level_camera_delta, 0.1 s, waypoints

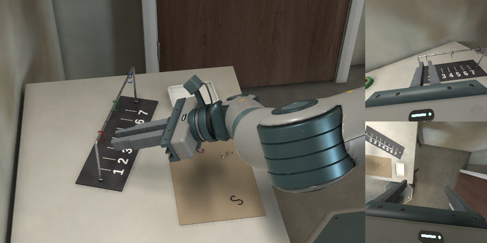R -31 572 1336, 0 100 0, -13 0 99, 128. L -128 824 866, -89 41 21, 23 -1 97, 15. Camera 927, -1 67 74, 100 1 0

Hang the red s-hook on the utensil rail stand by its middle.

R500500500500500500500 L499499501501499500500
